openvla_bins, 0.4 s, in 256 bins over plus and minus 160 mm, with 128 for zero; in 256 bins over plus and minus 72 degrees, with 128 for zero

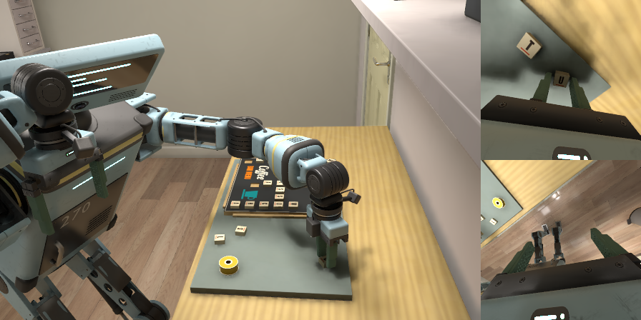R -278 81 727, 7 90 44, -47 42 -78, 110. L 204 231 1020, 7 90 42, 32 38 -87, 36. Base. Camera 1505, -7 -90 -44

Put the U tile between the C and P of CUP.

128 128 128 128 128 128 255 128 128 128 128 128 128 0 128 128 128
